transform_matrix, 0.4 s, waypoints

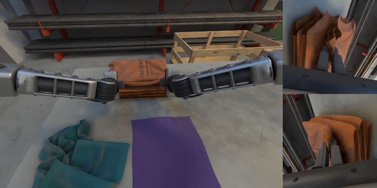R 596 -119 910, 86 6 -51, -51 -4 -86, 7. L 578 122 909, 86 6 -51, 51 5 86, 8. Base. Head 0 43. Camera 123 0 1257, 73 0 -68, 0 -100 0
right matrix: 0.071 -0.507 0.859 0.596 -0.997 -0.036 0.061 -0.119 0.000 -0.861 -0.508 0.910; gripper: 0.007
left matrix: -0.073 0.508 0.858 0.578 0.997 0.045 0.058 0.122 -0.009 0.860 -0.510 0.909; gripper: 0.008
base: 0.000 0.000 0.000
head: -0.001 0.749

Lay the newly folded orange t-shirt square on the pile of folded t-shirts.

right matrix: 0.071 -0.509 0.858 0.596 -0.997 -0.036 0.061 -0.119 0.000 -0.860 -0.510 0.910; gripper: 0.034
left matrix: -0.075 0.505 0.860 0.578 0.997 0.048 0.059 0.122 -0.012 0.862 -0.507 0.909; gripper: 0.034
head: 0.010 0.766
